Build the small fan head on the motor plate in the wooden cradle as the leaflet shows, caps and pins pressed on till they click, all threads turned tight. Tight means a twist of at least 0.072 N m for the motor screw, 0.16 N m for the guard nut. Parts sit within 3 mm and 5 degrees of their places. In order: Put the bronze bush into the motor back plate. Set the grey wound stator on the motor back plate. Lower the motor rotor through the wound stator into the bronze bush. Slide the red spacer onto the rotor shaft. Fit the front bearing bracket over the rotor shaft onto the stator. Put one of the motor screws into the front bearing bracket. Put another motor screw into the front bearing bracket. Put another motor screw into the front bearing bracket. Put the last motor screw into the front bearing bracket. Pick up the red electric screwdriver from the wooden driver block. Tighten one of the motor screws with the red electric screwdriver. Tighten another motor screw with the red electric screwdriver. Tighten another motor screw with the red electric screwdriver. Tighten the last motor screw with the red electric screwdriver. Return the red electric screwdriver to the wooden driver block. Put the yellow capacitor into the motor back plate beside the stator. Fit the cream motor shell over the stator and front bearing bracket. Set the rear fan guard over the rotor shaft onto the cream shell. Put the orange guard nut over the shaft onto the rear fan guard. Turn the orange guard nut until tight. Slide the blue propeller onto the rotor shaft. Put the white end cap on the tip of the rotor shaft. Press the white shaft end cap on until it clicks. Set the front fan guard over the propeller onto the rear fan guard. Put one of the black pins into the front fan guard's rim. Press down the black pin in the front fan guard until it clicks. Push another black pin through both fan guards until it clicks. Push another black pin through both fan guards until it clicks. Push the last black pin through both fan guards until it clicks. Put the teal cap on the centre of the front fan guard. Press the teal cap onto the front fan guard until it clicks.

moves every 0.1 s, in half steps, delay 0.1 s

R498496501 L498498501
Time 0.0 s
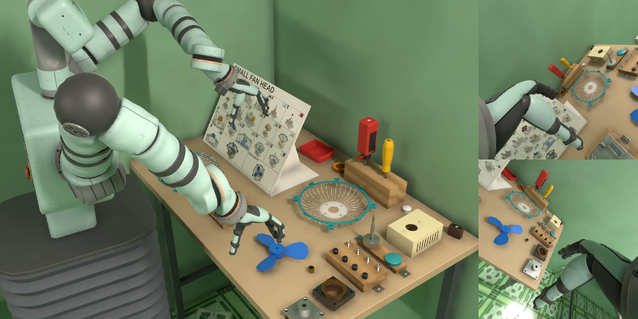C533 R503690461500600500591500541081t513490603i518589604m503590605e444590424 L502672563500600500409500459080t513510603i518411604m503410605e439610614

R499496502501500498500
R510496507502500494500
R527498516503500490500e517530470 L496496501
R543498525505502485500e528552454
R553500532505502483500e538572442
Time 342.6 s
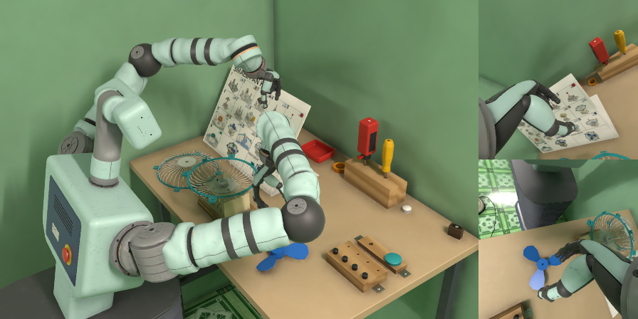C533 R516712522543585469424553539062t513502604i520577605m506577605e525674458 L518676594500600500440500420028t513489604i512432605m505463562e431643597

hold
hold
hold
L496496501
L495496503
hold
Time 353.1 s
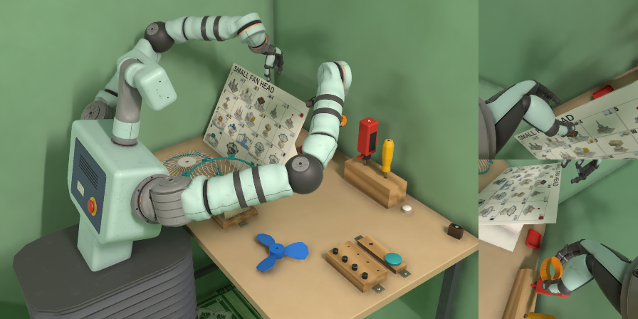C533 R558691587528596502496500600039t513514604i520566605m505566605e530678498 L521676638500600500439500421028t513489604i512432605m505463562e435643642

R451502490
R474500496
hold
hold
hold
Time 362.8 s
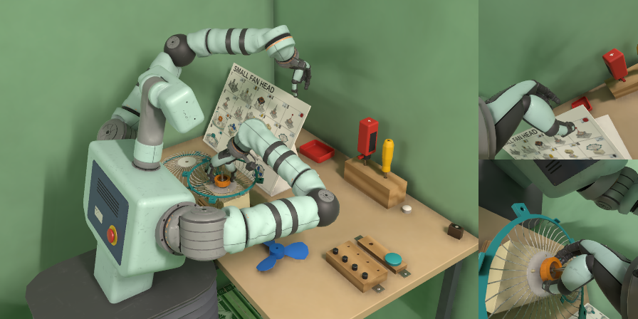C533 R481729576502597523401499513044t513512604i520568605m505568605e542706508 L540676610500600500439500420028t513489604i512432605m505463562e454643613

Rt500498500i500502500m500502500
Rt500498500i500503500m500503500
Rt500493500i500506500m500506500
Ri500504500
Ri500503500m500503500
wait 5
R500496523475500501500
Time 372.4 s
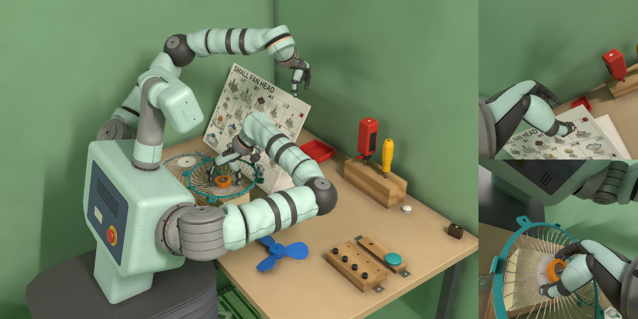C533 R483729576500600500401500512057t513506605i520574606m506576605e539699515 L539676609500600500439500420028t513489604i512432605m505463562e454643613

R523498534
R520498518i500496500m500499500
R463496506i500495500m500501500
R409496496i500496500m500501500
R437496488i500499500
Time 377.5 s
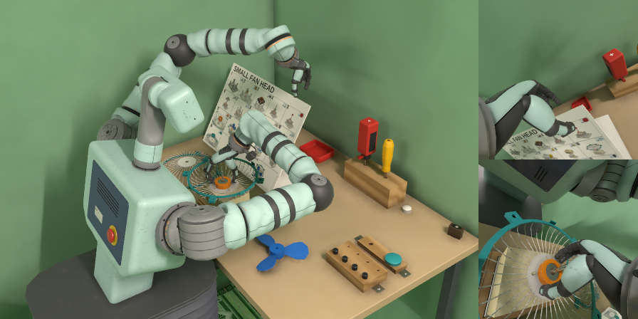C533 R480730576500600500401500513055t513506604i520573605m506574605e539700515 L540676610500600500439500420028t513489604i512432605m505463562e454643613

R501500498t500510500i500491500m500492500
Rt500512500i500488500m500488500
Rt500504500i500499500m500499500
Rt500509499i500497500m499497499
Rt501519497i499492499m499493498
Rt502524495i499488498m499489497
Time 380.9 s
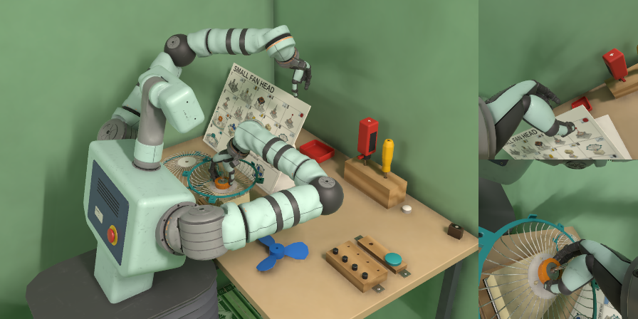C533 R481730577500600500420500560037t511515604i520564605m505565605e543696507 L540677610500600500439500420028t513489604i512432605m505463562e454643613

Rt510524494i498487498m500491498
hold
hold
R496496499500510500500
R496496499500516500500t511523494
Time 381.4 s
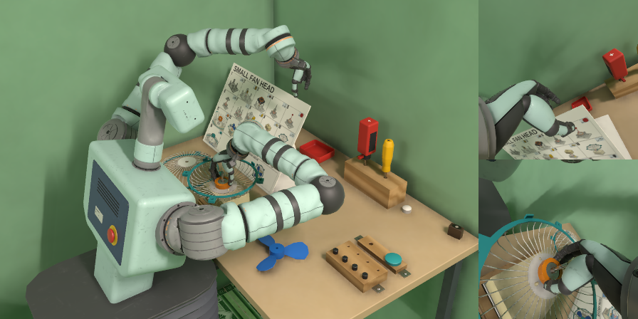C533 R481730577500600499424500565037t511515604i520564606m505564605e544695506 L540677610500600500439500420028t513489604i512432605m505463562e454643613

R497498497500518500500
R497498497500516500500t512522494i497488497m500493498
R496496499500510500500
hold
Rt511523494
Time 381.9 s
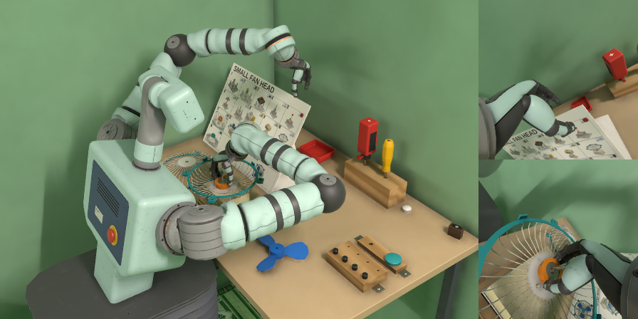C533 R481730577500600499432500573037t511515604i520565605m505564605e544693506 L540677609500600500439500420028t513489604i512432605m505463562e454643613

Rt511525493i498487497m500492498
Rm500491498
Ri498486497
R497496497502504501500t512525493
R497496497502510501500
R497496497500514500500
R496496499500516500500
R496496499500516500500
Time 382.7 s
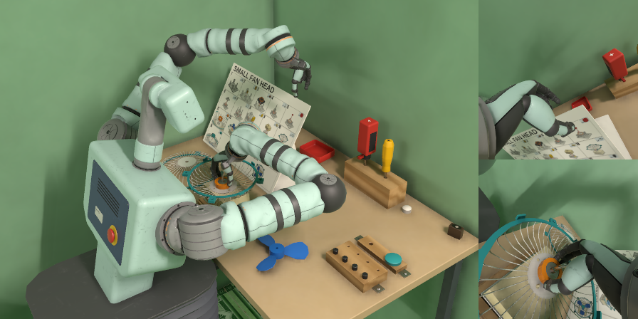C533 R481730577500600500436500576036t511515604i520565605m505564605e544693505 L540676610500600500439500420028t513489604i512432605m505463562e454643613

R495496496500512500500
Rt514524493i497487497m500493498
hold
Rt514523494m501494498
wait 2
R497496497500500500500
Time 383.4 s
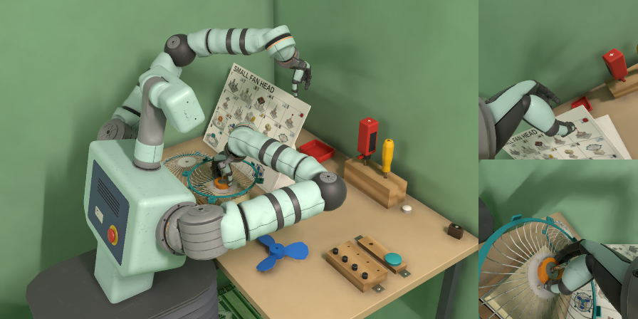C533 R481730577500600500441500581036t510515604i520565605m505564605e544691505 L540677610500600500439500420028t513489604i512432605m505463562e454643613

hold
hold
hold
R495496496500492500500t509514497i498492499m500495499
R494496498500478500500t502502500i500499500m500499500
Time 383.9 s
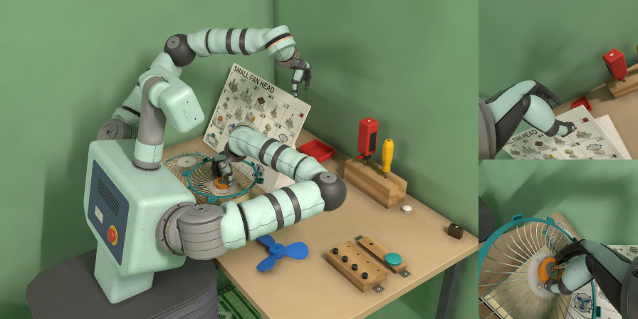C533 R481730577500600500437500578037t511515604i520565605m505564605e544692505 L540676610500600500439500420028t513489604i512432605m505463562e453643613

R494498498500476500500t500499500i500501500m500501500
R495498496500480500500t499499500i500501500m500502500
R497496497500488500500t499499500i500502500m500502500
Rt500498500i500503500m500502500
Rt501492500i500507500m501507500
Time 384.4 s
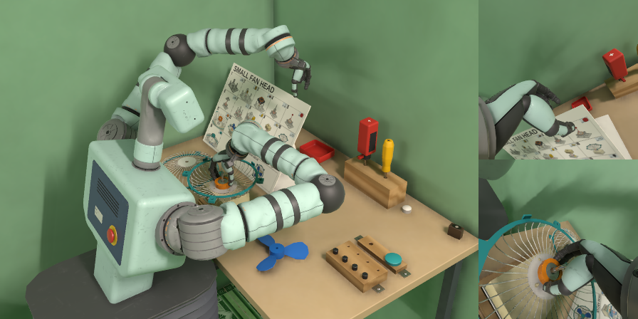C533 R481730576500600499426500568043t510512604i520568605m505567605e544694506 L540676609500600500439500420028t513489604i512432605m505463562e454643613

Rt502491500i500507500m501510500
Rt502494500i500504500m500507500
Rm500502500
Rm500499500
hold
Rm500499500
hold
Rt500501500
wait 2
R499468498
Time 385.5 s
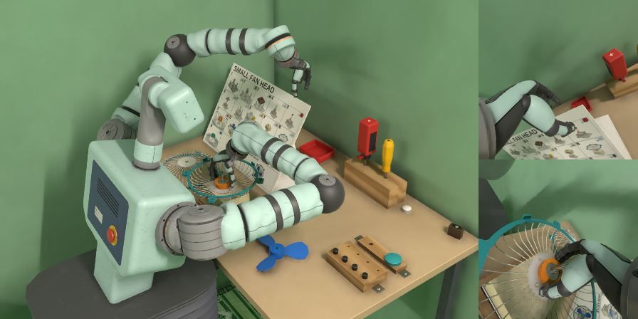C533 R481730577500600499426500568056t513505604i520574605m506574605e544694506 L540676609500600500439500420028t513489604i512432605m505463562e454643613

R499440498
R496428499
R496428499
R498454499
R498484499
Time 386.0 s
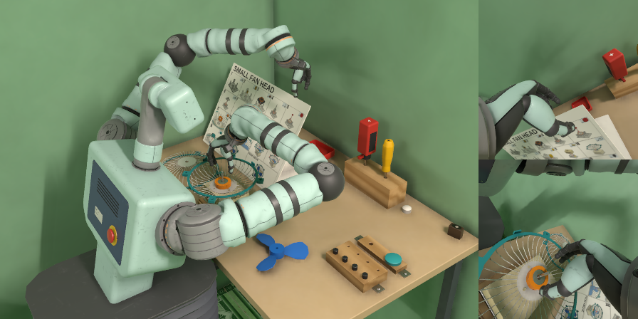C533 R480715576500600500426500568056t513505604i520574605m506574605e543683506 L540676609500600500439500420028t513489604i512432605m505463562e454643613

hold
hold
B500499500
B500491500
B500477500
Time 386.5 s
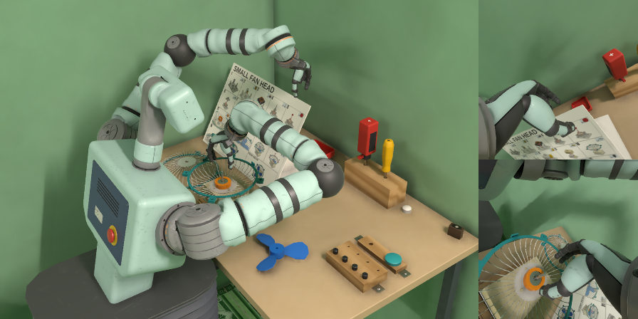C533 R480714576500600499426501568056t513505604i520574605m506574605e544683505 L540676609500600500439500420028t513489604i512432605m505463562e455643611

B499463499
B499452499
B499447499
R499496496 B499448499
B499455499
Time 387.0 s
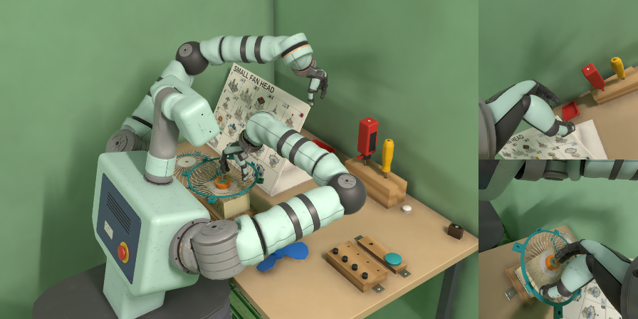C533 R494714555500600500427500568056t513505604i520574605m506574605e557683483 L553676588500600500439500421028t513489604i512432605m505463562e468643590

B499468499
B500484499
hold
hold
hold
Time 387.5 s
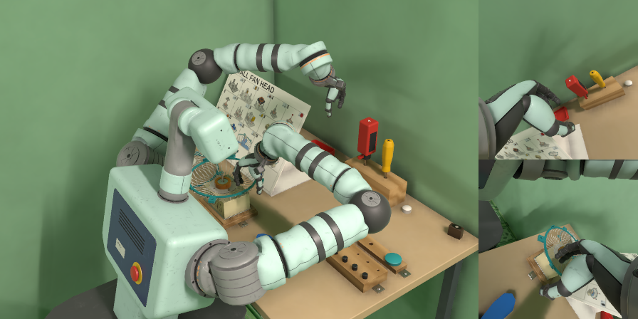C533 R499714546500600499427500568056t513505604i520574605m506574605e561683476 L559676579500600500439500421028t513489604i512432605m505463562e472643583

hold
hold
hold
hold
hold
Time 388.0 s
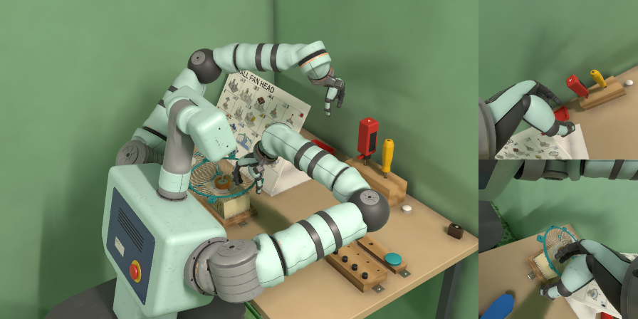C533 R499714546500600500427500568056t513505604i520574605m506574605e561683476 L559676578500600500439500421028t513489604i512432605m505463562e473643582

hold
R506510487500492500500t500501500i500499500m500499500
R517526472500482500500t500503500i500498500
R529544457500472500500t501513499i500493500m500494499
R537558444500462500500t500503500i500498500m500498500
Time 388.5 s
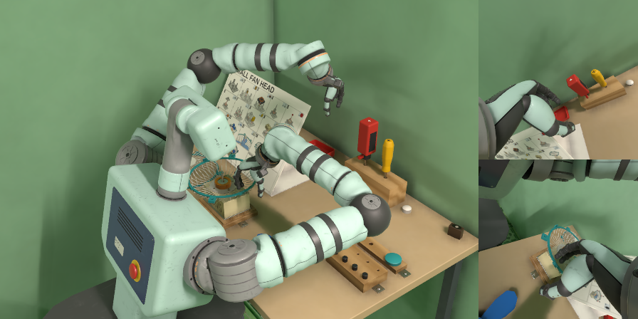C533 R502719542500600500421500561053t513507604i520572605m506573605e564690471 L559676579500600500439500421028t513489604i512432605m505463562e473643582

R543566438500456500500t501512499i500493500m500493499
R544568436500454500500t500495500i500501500m500501500
R543566440500456500500i500502500
R537560444498460499500
R524544461499472498500
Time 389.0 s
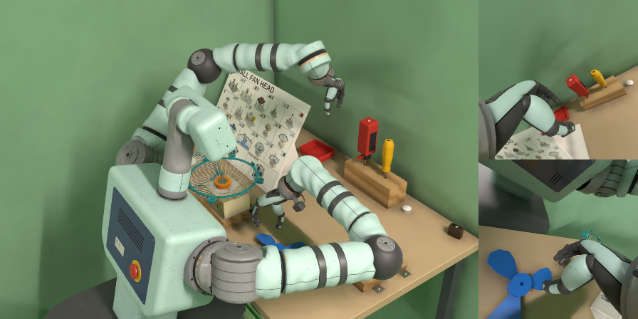C533 R514737526499600501403499525047t513510604i520570605m506570605e567706457 L559676579500600500439500421028t513489604i512432605m505463562e473643582

R512528481499486498500
R504512493
hold
hold
R498498499500500500500
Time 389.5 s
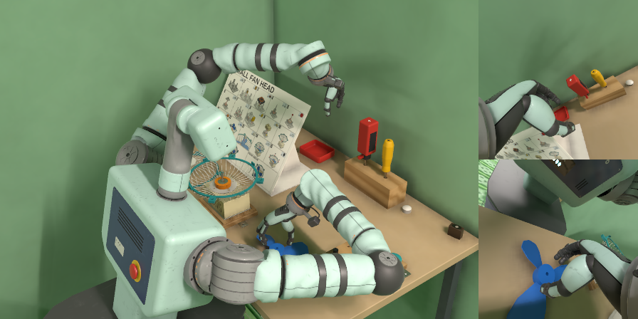C533 R517743522500600500401500515050t513508604i520571605m506571605e567708455 L559676579500600500439500421028t513489604i512432605m505463562e473643582

hold
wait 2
R498512499
R498524501
R498526501
R498520499
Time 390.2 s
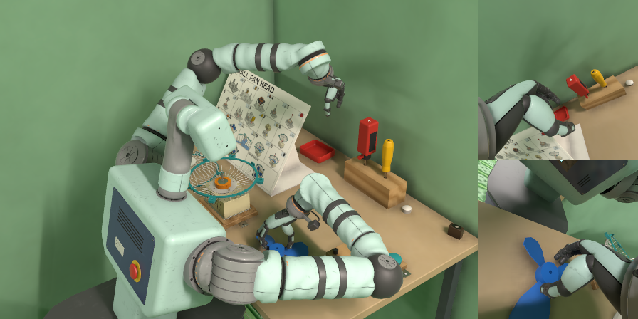C533 R517747522500600500401500516050t513508604i520571605m506571605e567710455 L559676579500600500439500421028t513489604i512432605m505463562e473643582

R496508499
R496500499
hold
hold
Rt500504500i500497500m500498500
Rt500510500i500491500m500492500
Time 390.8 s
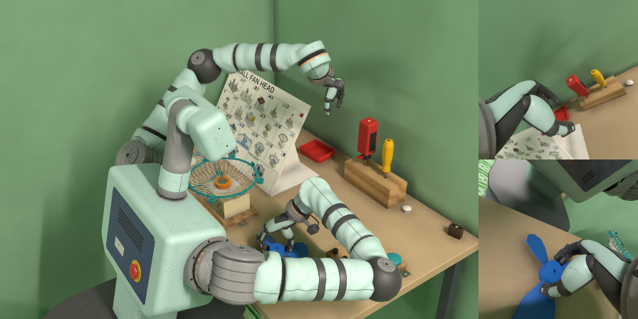C533 R517749522500600500401500516051t513508604i520571605m506571605e566712455 L559676579500600500439500421028t513489604i512432605m505463562e473643582

Rt500513500i500488500m500488500
Rt500512500i500489500m500488500
Rt500502500i500501500m500501500
Rt500507499i500500499m500500499
Rt500512497i499498499m499497498
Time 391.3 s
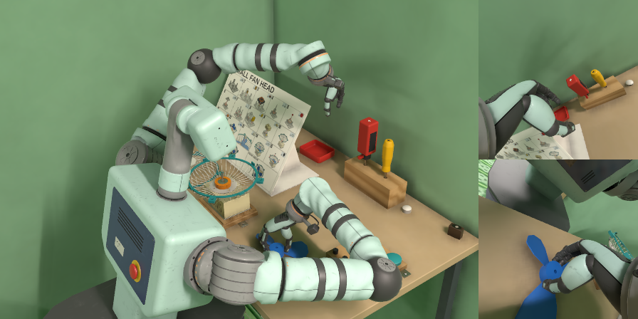C533 R517749522500600500401500516034t513515605i520561606m506563606e566712455 L559676579500600500439500421028t513489604i512432605m505463562e473643582

Ri499495499m499495498
Rt501512498i499492499m500491498
hold
hold
Rt501513498i500494499m500493499
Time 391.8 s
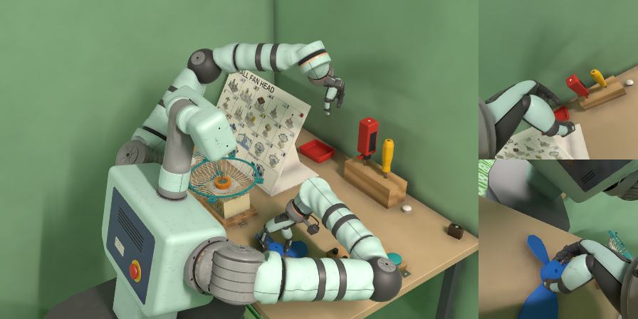C533 R517749522500600500401500516033t513517604i520561605m506563605e566713454 L559676579500600500439500421028t513489604i512432605m505463562e473643582

hold
hold
R498472501t501509499i499497500m500495499 L481498515
R494444507 L460498536
R484418518500508500500t501509498i499497499 L437496559
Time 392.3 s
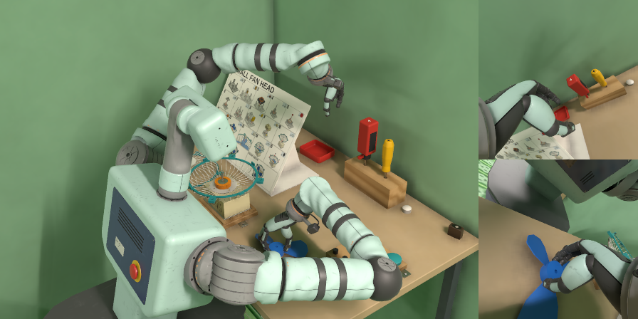C533 R517745522500600500401500516033t513517605i520561605m506564605e567709456 L557677581500600500439500421028t513489604i512432605m505463562e469643586

R478400527498516499500 L419496576
R473394534500518500500 L411496584
R472400540500520500500t500510498i499496499 L410498586
R467420549500526500500t500512498i499495499m499493498 L412498587
R457440560500532500500t500513497i499494499 L412496585
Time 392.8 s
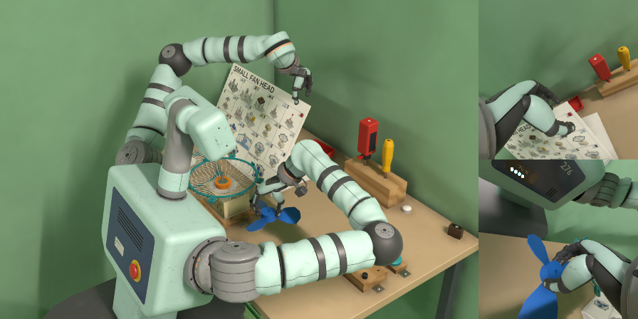C533 R511721530501600500404501529033t513517604i520561605m506564605e566693464 L537677600501600500439501421028t513489604i512432605m505463562e449645599

R447460574502540501500 L412496585
R439476586502546501500m500493498 L412498585
R436486590502550501500 L416498581
R436492592502552501500 L422496573
R435494593504552501500 L441496551
